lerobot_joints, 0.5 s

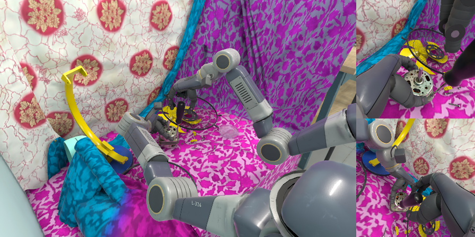R joints -17 53 8 81 8 -91 -14, 616 -38 193, 10 10 -99, 88 46 13, 47, tips 15 16 125, 24 78 126, 6 78 125, -10 40 66, -21 39 59. L joints 3 63 -33 28 77 -60 -14, 675 -16 61, -28 -59 -76, -90 43 0, 68, tips 15 -6 125, 23 -88 125, 6 -89 126, -11 -43 56, -22 -42 51. Torso joints 479. Camera 73 441 675, 61 -52 -59, -66 -75 -2
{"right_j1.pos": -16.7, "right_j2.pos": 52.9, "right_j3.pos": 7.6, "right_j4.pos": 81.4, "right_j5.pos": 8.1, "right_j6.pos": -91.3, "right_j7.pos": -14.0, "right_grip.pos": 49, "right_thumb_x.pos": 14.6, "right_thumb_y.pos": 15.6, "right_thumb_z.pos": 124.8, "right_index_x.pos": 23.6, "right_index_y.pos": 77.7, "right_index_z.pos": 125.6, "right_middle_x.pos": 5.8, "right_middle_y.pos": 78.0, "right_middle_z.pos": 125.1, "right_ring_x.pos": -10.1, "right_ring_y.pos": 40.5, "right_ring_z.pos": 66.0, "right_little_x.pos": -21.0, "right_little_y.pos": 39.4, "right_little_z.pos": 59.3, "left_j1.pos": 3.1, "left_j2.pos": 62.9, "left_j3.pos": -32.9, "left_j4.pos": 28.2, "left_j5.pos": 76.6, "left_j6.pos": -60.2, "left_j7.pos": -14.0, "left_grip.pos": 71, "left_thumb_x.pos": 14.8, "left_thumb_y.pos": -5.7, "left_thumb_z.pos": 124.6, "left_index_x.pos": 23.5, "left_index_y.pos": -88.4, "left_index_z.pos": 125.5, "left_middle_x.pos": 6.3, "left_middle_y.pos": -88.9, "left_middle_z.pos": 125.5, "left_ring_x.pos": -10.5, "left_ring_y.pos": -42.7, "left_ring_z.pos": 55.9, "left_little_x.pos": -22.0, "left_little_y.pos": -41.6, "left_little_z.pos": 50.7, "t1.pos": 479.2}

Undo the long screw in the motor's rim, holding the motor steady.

{"right_j1.pos": -17.1, "right_j2.pos": 53.1, "right_j3.pos": 7.1, "right_j4.pos": 81.2, "right_j5.pos": 7.4, "right_j6.pos": -91.4, "right_j7.pos": -13.7, "right_grip.pos": 49, "right_thumb_x.pos": 14.7, "right_thumb_y.pos": 15.7, "right_thumb_z.pos": 124.8, "right_index_x.pos": 23.5, "right_index_y.pos": 77.6, "right_index_z.pos": 125.7, "right_middle_x.pos": 5.7, "right_middle_y.pos": 78.1, "right_middle_z.pos": 125.1, "right_ring_x.pos": -10.1, "right_ring_y.pos": 40.5, "right_ring_z.pos": 66.1, "right_little_x.pos": -21.4, "right_little_y.pos": 39.5, "right_little_z.pos": 58.5, "left_j1.pos": 3.0, "left_j2.pos": 63.0, "left_j3.pos": -32.9, "left_j4.pos": 28.1, "left_j5.pos": 76.5, "left_j6.pos": -60.3, "left_j7.pos": -13.9, "left_grip.pos": 56, "left_thumb_x.pos": 17.1, "left_thumb_y.pos": -48.7, "left_thumb_z.pos": 115.6, "left_index_x.pos": 22.1, "left_index_y.pos": -66.9, "left_index_z.pos": 124.0, "left_middle_x.pos": 6.1, "left_middle_y.pos": -66.0, "left_middle_z.pos": 120.5, "left_ring_x.pos": -10.8, "left_ring_y.pos": -42.9, "left_ring_z.pos": 55.8, "left_little_x.pos": -21.2, "left_little_y.pos": -40.8, "left_little_z.pos": 51.4, "t1.pos": 479.2}
